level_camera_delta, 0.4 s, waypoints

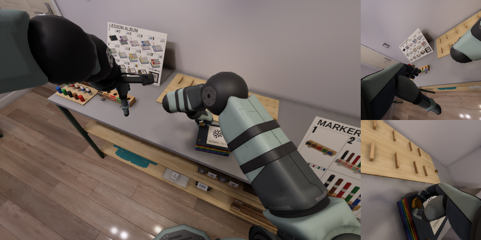R 103 589 452, -1 100 -1, 96 1 26, 17, tips 9 26 103, 20 57 105, 5 55 104, -8 35 48. L -148 305 322, 0 100 0, 21 0 -98, 81, tips 13 10 103, 18 -89 104, 3 -89 105, -11 -90 102. Base. Camera 1457, 0 77 63, 100 0 0

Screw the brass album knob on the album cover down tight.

R500500500499494500486t504510498i499494498m500496498r500500500 L501500500500500500500 B500501500
